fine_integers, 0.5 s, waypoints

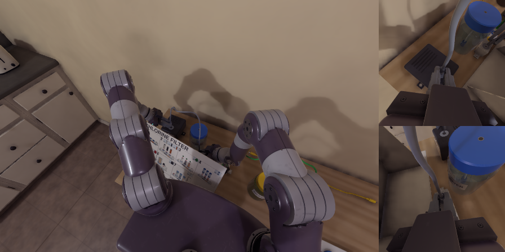R 360 131 76, 12 69 -71, 98 -18 -1, 13. L 438 367 103, 35 -61 -71, -87 -49 -1, 12. Base. Camera 8 33 830, 53 25 -81, 42 -91 0
35953,13131,7590,-19466,-16071,-7875,1346,43829,36651,10310,22451,-13180,9225,1244,0,0,0

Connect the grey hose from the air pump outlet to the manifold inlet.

35901,13087,6435,-19469,-16073,-7873,9,43682,36504,9200,22454,-13171,9225,0,-1,14,0
